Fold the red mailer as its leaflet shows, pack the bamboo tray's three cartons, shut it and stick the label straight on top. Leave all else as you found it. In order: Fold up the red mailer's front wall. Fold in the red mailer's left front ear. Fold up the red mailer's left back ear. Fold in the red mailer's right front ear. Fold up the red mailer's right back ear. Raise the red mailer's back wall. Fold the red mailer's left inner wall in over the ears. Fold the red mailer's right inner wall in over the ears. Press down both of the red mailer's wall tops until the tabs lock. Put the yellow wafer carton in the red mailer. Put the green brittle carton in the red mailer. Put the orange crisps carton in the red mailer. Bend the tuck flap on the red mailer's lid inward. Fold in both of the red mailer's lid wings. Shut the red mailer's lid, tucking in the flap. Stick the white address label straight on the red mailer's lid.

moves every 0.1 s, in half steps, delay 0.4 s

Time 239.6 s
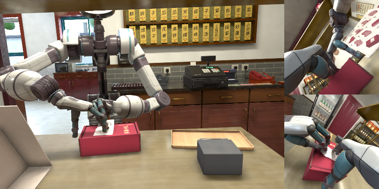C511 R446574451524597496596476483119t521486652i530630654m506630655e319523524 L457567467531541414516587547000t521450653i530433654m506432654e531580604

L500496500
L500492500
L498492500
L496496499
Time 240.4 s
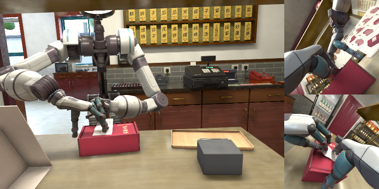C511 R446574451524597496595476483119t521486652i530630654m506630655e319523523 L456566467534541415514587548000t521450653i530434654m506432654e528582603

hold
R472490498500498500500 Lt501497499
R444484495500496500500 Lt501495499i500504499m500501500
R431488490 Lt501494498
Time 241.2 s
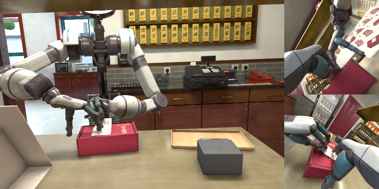C511 R439572450524597496596476485119t521486652i530630654m506630655e316522525 L454565466534541415514587547000t521449653i530434654m506432654e526582602

R490512498 Lt502490496m501503498
R496516499 Lt502489497
R498516500 L500498500i499507497m500503499
R500512500 L501492496
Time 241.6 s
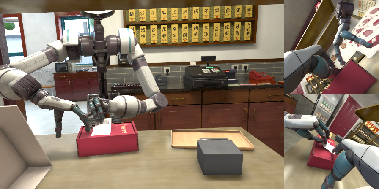C511 R429573449524597496596475485119t521486652i530630654m506630655e310521529 L454566466534541415514587547000t521449652i530435654m506432654e526582602

L500484490t502489496i499508497m500504499
Rm500499500 L501476484
L504472482t502488496
L503474486t502487496i500509497m500505498e504492482
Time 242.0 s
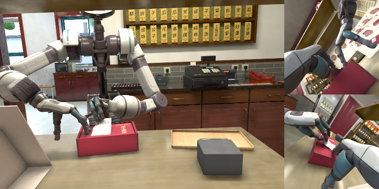C511 R428575448525597496596475485119t521486652i530630654m506631655e310522529 L454565466534541415514587547000t521448652i530434654m506432654e526582602

L502480490t503487495i500510496e505492485
L502484492
Rm500498501 L501486494t503487495
L501486496
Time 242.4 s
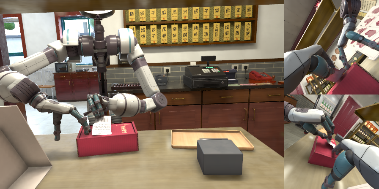C511 R428576448525597496596474485119t521486652i530630654m506631654e310523530 L455560463534541415514587548000t520448652i529435654m506434653e526581599

L501484494
L501482494
L501480494
L501480494
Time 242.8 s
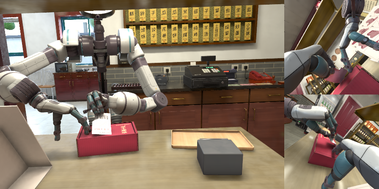C511 R428576448525597496595474485119t521486652i530630654m506631654e310523530 L455557462534541415514587547000t521447652i530435654m506435653e526580597

L501480494
L501488496
L500496498
hold
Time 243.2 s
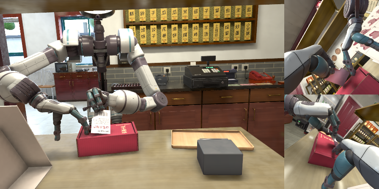C511 R428576448525597496595474485119t521486652i530630654m506631654e310523530 L455553461534541415514587547000t521447652i530435654m506435653e526580595

hold
Rm500498501
L500500500500500498500
L500500500502502492500
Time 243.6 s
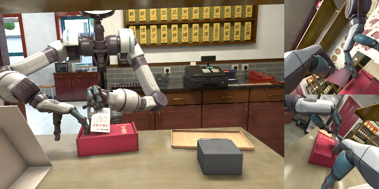C511 R428576448525597496595474485119t521486652i530630654m506631654e310523530 L455551461534541415514587547000t521447652i530435654m506435653e526579594

L500500500503506484500e526484493
L498502502504508480500
Rm500497500 L498500502504508480500
L498500502504508480500
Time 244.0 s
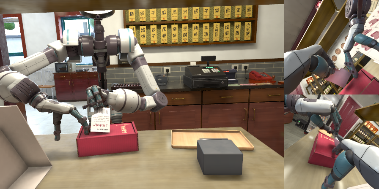C511 R428576448525597496595474485119t521486652i530630654m506631655e310523530 L455551461534540415515587548000t521447652i530435654m506435653e526579594

L498500500504506482500
L498502500502504488500
hold
hold
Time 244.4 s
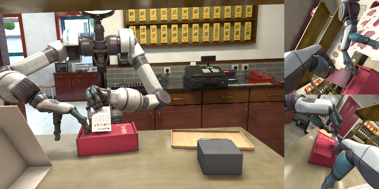C511 R428576448525597496595474485119t521486652i530630654m506630654e310523530 L455550461535538414529582549000t521447652i530435654m506435653e531576593

Lt504487495
hold
hold
L500500498
